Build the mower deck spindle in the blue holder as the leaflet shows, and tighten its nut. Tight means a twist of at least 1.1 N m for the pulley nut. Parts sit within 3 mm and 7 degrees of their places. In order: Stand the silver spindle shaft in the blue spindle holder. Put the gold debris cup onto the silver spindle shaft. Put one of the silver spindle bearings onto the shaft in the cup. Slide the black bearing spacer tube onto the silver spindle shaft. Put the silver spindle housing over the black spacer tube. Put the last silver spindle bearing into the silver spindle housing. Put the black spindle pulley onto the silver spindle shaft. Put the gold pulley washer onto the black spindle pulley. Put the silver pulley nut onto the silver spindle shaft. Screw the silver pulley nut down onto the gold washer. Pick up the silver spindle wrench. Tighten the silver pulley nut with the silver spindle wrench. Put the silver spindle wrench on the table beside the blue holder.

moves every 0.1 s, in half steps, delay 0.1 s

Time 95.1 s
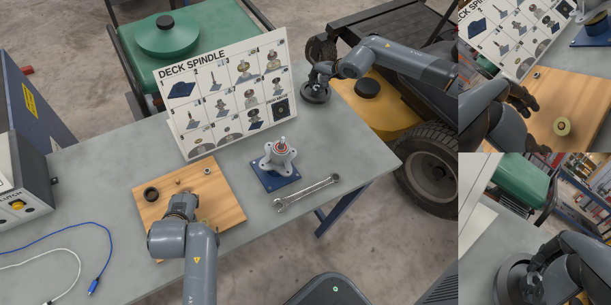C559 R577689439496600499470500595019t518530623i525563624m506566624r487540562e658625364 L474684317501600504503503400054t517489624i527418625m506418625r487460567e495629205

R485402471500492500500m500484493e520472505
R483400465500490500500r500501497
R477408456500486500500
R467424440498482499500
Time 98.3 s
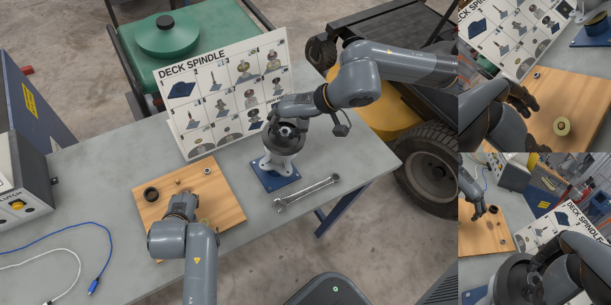C559 R536648359495600500407496537018t517530623i525563624m506566624r487542557e646617368 L474684317501600504503504400054t517489624i527418625m506418625r487460567e495629205

R499520497
R501518498
R502508501
hold
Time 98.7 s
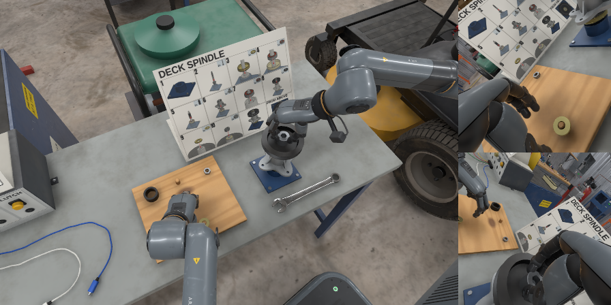C559 R536653359495600500407496537018t517530623i525563624m506566624r487542557e647619367 L474684317501600504503504400054t517489624i527418625m506418625r487460567e495629205

R501496498
hold
hold
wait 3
Ri499489496m500483492r500501500
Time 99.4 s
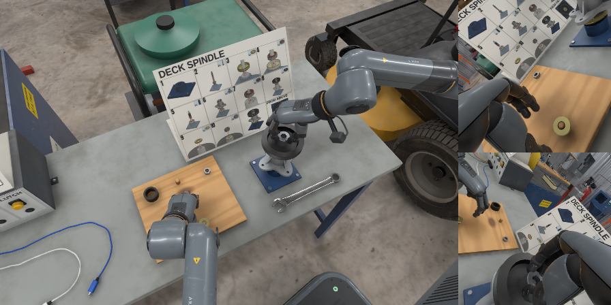C559 R536653359495600500407496537018t517530623i525562624m506566624r486543557e647618367 L474684317501600504503504400054t517489624i527418625m506418625r487460567e495629205

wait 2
R501510498
R501524498
R503526499
R502518501
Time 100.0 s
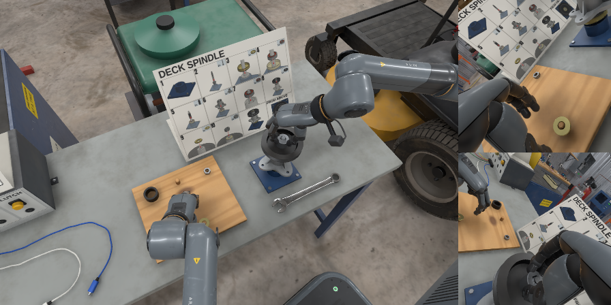C559 R536656359495600500407496537018t517530623i525562624m506566624r486543557e648620367 L474684317501600504503504400054t517489624i527418625m506418625r487460567e495629205

R500508500
hold
R501496498
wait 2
Lt500502500i500497501m500505498
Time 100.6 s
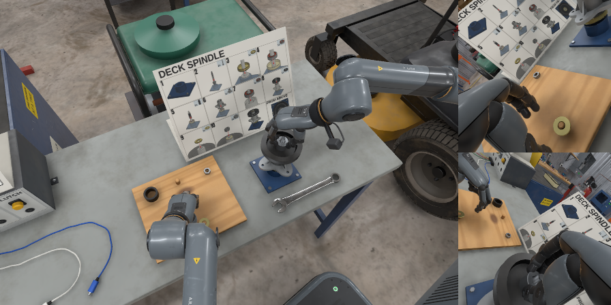C559 R536658359495600500407496537018t517530623i525562624m506566624r486543557e648621366 L474684317501600504503504400054t517489624i527418625m506418625r487460567e495629205

Lt500510501i501489502m500518489
Lt500518500i501485501m500531473
Lt501520498i502483498m500531462
Li501489497m500518465
